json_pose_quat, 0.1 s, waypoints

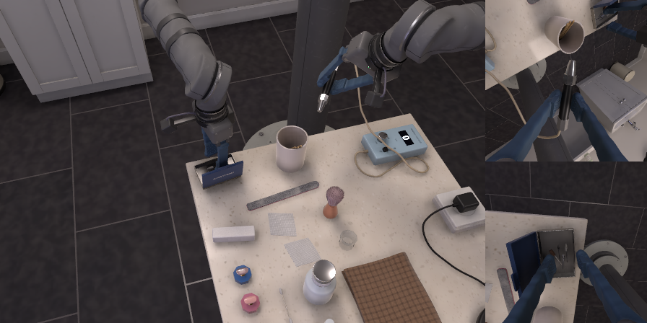R 604 -90 799, -2 -2 -100, -64 -77 3, 37. L 445 118 961, -22 -54 -81, 14 -84 53, 17. Camera 1153 206 1611, -55 -23 -80, -36 93 -2
{"right": {"position": [0.604, -0.090, 0.799], "rotation": [0.012, 0.940, -0.341, -0.008], "gripper": 0.037}, "left": {"position": [0.445, 0.118, 0.961], "rotation": [0.281, 0.951, 0.035, -0.126], "gripper": 0.017}}

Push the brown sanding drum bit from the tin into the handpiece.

{"right": {"rotation": [0.002, 0.968, -0.249, -0.014], "gripper": 0.031}, "left": {"position": [0.445, 0.118, 0.962], "gripper": 0.000}}
